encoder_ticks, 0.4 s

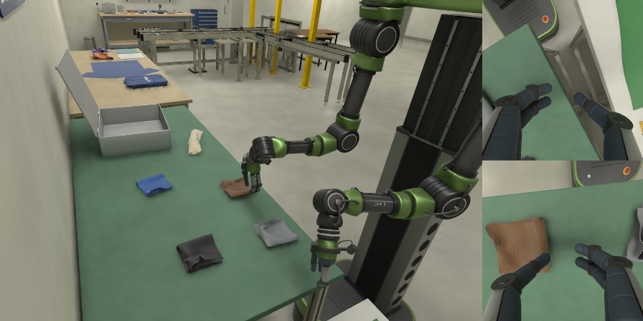R joints 8 -1 96 -41 -90 -99, 454 -351 78, -1 -2 -100, 2 100 -2, 37, tips 0 -27 146, 12 26 147, -12 26 147. L joints -21 3 93 -38 -88 -102, 492 128 81, -2 -2 -100, 53 85 -3, 33, tips 0 26 145, 12 -24 147, -12 -25 147. Torso joints 738. Base. Camera 1002 522 817, -43 -75 -51, -88 47 4
2143,2041,3144,1584,1029,916,37,0,-27,146,12,26,147,-12,26,147,1806,2085,3107,1621,1044,883,33,0,26,145,12,-24,147,-12,-25,147,738,0,0,2048

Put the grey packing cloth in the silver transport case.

2181,2051,3120,1583,1065,897,39,0,-28,146,12,27,147,-12,26,147,1666,2173,2987,1634,896,1132,36,0,27,145,12,-26,147,-12,-26,147,738,0,0,2048
